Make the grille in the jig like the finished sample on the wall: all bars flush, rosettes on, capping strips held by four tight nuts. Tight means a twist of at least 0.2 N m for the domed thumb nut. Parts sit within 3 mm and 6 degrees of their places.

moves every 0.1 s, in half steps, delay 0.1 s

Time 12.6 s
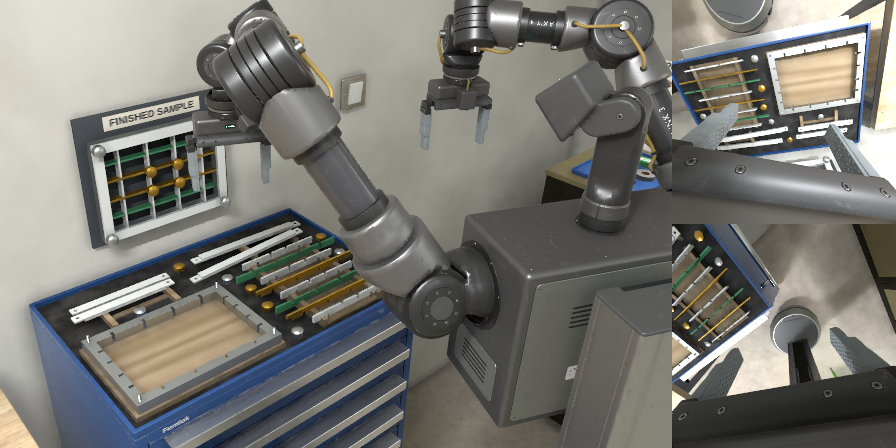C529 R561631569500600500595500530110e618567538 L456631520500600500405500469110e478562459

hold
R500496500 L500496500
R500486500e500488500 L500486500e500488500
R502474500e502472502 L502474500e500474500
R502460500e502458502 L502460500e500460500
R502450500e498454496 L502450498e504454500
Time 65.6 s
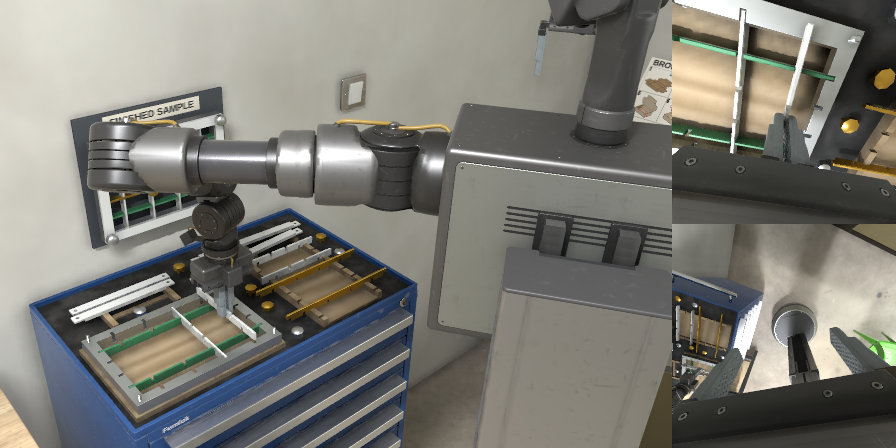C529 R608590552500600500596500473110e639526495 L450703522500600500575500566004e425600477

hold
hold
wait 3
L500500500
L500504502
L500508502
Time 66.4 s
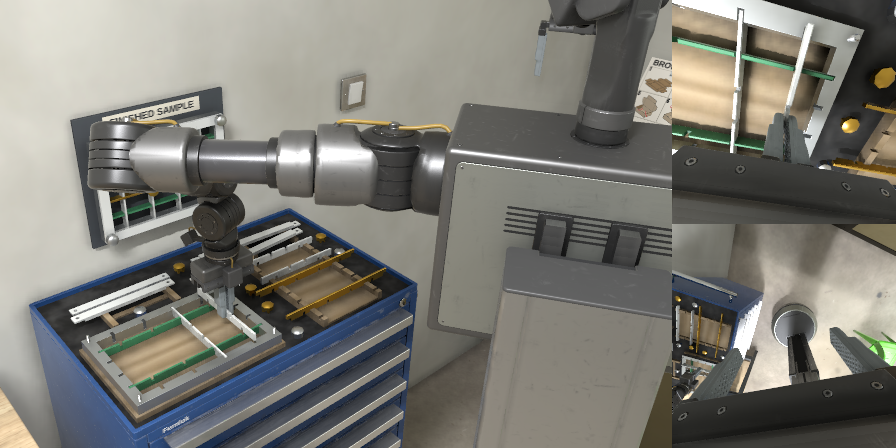C529 R608590552500600500596500473110e639526495 L450703522500600500576500566004e425600477

L502510500
L502512500
L500512500
L500512500
L500512500
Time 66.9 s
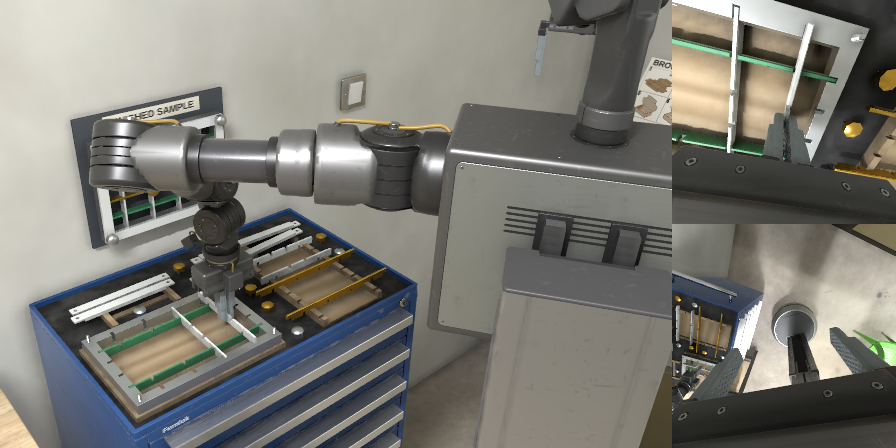C529 R608590552500600500596500473110e639526495 L450705522500600500576500566004e426601479

L500512500
L500510500
L500510498
L500508498
hold
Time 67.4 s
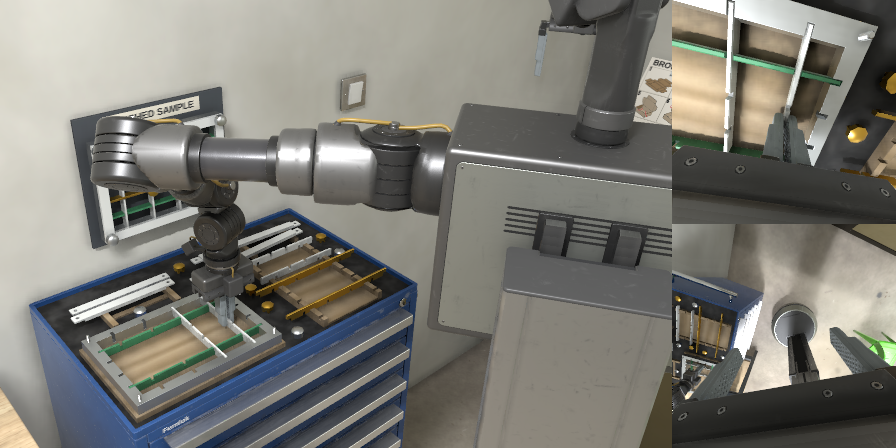C529 R608590552500600500596500473110e639526495 L450708522500600500576500565004e426601481

L500500500
hold
L500500500
hold
hold
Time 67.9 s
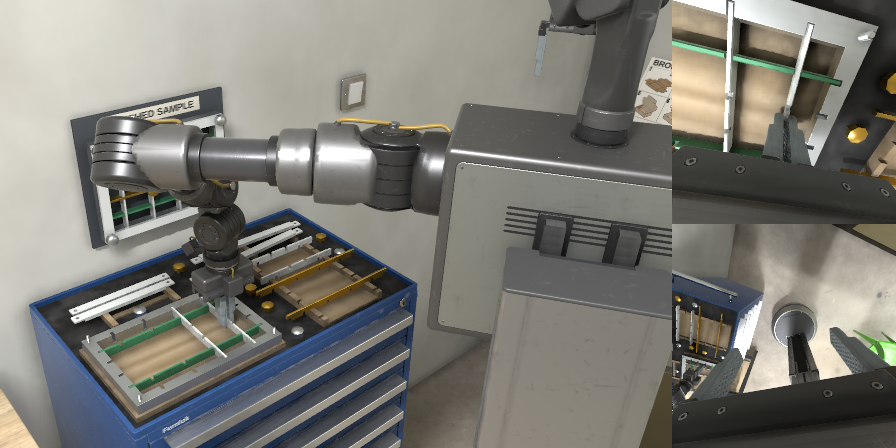C529 R608590552500600500596500473110e639526495 L450708522500600500576500565004e426601481

hold
L500500498500500500516
hold
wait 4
L502496502
L502486502500504500500
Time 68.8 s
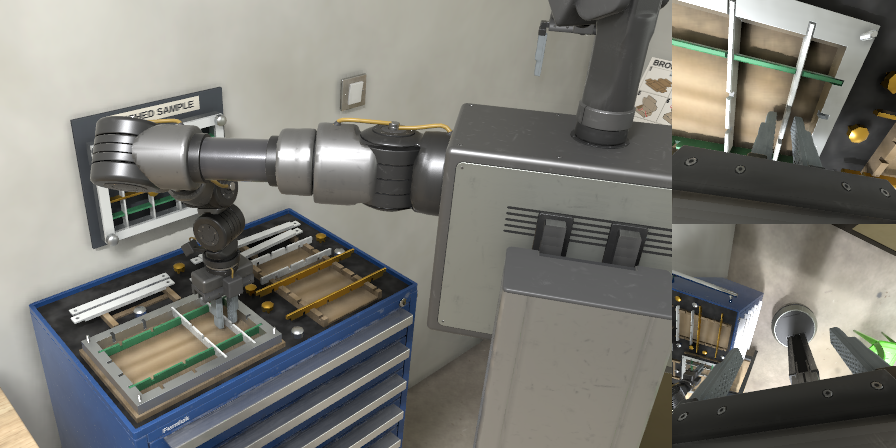C529 R608590552500600500596500473110e639526495 L450708522500600500576500566020e426601480

L502474504500508500500
L506466506500514500500
L511462514500520500500
L515460523500528500500
L521464531500534500500
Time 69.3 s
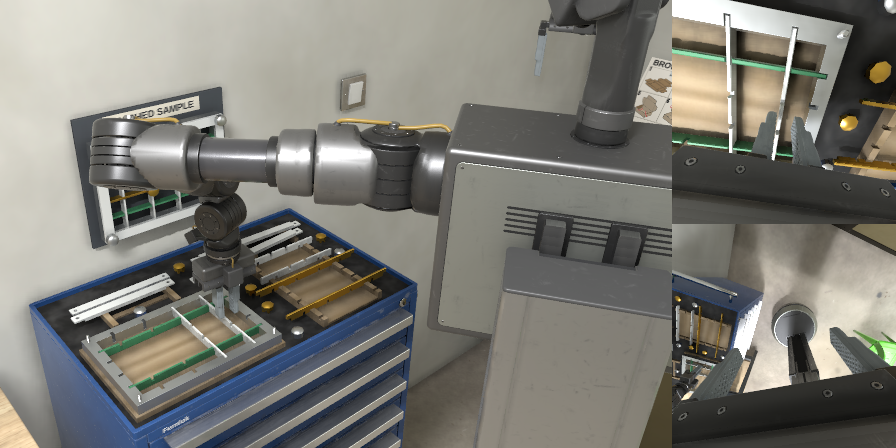C529 R608590552500600500596500473110e639526495 L451702524500600500581500559020e426600479

L524474537500538500500
L528484543500540500500
L530492547500540500500
L532496551500540500500
L534500551500542500500
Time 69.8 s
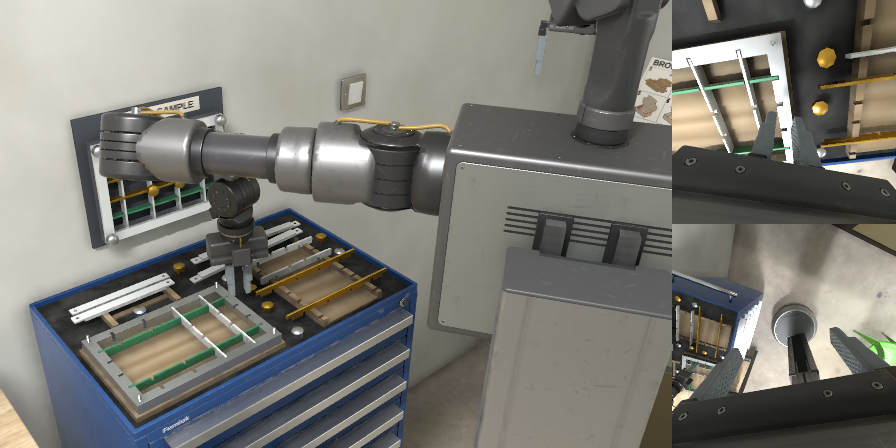C529 R608590552500600500596500473110e639526495 L457696533500600500595499530020e427600487

L532500549500542500500
L532500549500540500500
L532498549500540500500
L532500549500540500500
L532500549500540500500
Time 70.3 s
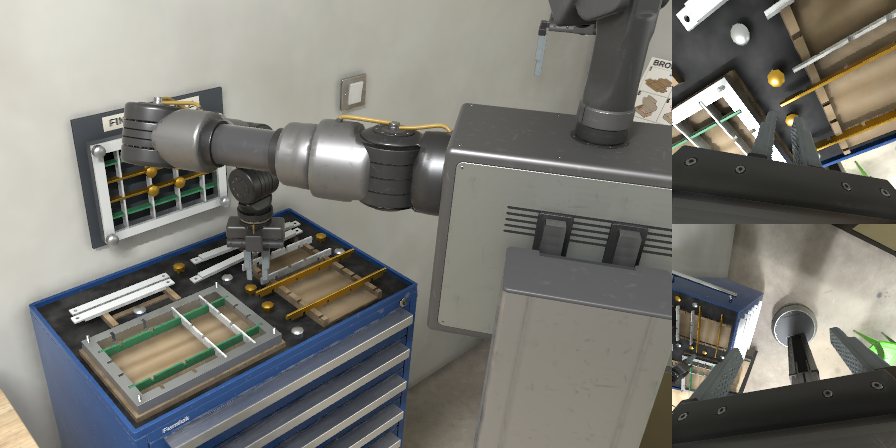C529 R608590552500600500596500473110e639526495 L464696545501600500600499499020e431601502

L534500551500542500500
L534498549500542500500
L532498549500540500500e528494553
L532500549502540500500
L532500549502540500500
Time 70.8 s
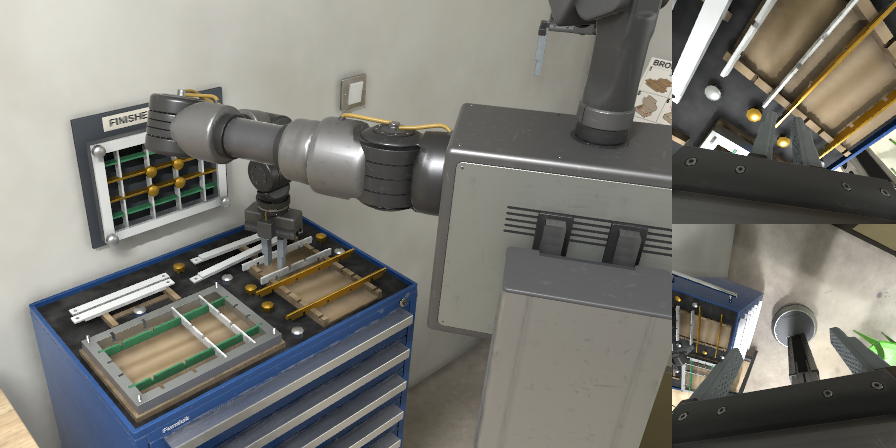C529 R608590552500600500596500473110e639526495 L472696558501600499592499461020e438602516

L532504547500540500500
L530508547500538500500
L528512543500534500500
L523514535500528500500
L519514527502522500500
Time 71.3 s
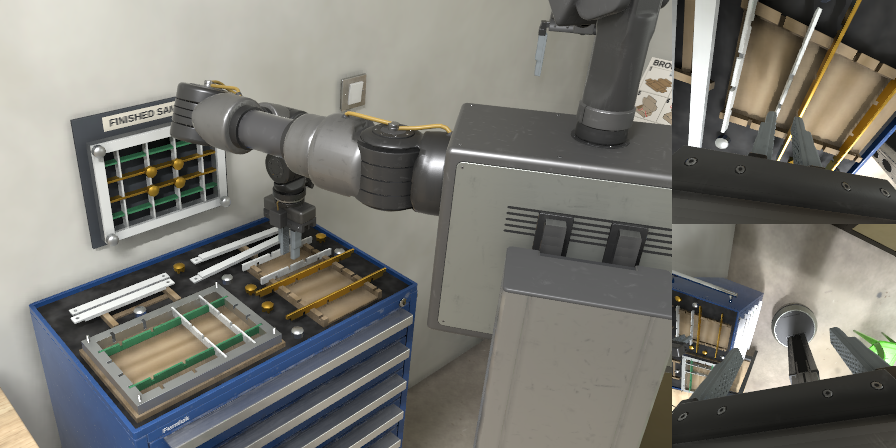C529 R608590552500600500596500473110e639526495 L480698570500600499574499433020e446602528

L513514519502514500500
L507510512500508500500
hold
L500502500
hold
